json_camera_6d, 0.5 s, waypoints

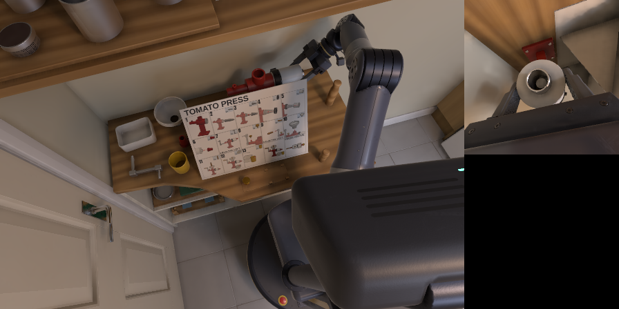R 238 -297 1006, -63 48 61, 26 87 -42, 73. Base. Camera 974, -7 -40 -91
{"arm": {"position": [0.238, -0.297, 1.006], "rotation": [0.735, 0.108, 0.670, 0.255, 0.871, -0.420], "gripper": 0.073}, "base": [0.000, 0.000, 0.000]}

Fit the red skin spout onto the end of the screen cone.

{"arm": {"position": [0.243, -0.302, 1.000], "rotation": [0.735, 0.109, 0.669, 0.255, 0.871, -0.421], "gripper": 0.089}, "base": [0.000, 0.000, 0.000]}
